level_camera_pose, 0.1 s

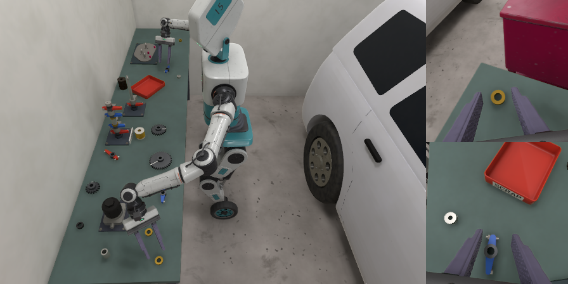R -312 1037 1720, -8 91 -40, -98 0 20, 53. L -186 1063 381, 34 77 -54, -84 0 -54, 53. Base. Camera 1129, 3 74 67, 100 -4 0
R422759680492591460402500520053 L454766345534577446416500446053 B500500500

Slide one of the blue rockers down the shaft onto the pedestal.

R425763687491593463403500523053
